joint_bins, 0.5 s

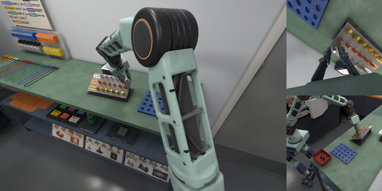R joints -12 31 11 86 -39 48 17, 664 127 115, 45 -22 -86, -36 84 -40, 27. Torso joints 298. Base. Camera 3 123 562, 74 -11 -66, -15 -99 0

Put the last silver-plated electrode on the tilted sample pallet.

125 113 132 130 134 141 124 124 128 128 128 128
